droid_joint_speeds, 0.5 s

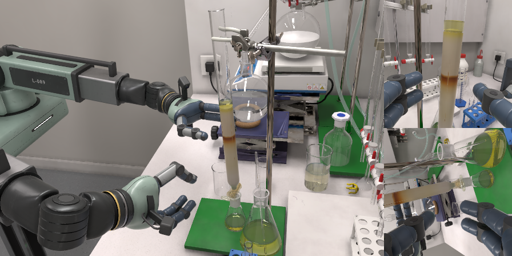R joints 19 88 174 67 -80 93, 719 -167 189, 44 81 -39, -21 -33 -92, 30, tips 0 -24 145, 12 22 146, -12 23 147. L joints -4 83 96 100 -36 -12, 749 -26 246, 77 -64 0, -64 -77 0, 59, tips 0 38 146, 12 -38 147, -12 -37 147. Torso joints 697. Camera 899 -654 607, -27 83 -48, 96 26 -9

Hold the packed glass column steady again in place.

[0.00, 0.00, 0.001, 0.00, 0.00, 0.00, 0.76, 0.000, 0.000, 0.000, 0.000, 0.000, 0.000, 0.000, 0.000, 0.000, 0.10, -0.02, -0.065, -0.01, -0.10, 0.00, 0.53, 0.000, 0.000, 0.000, 0.000, 0.000, 0.000, 0.000, 0.000, 0.000, 0.000]
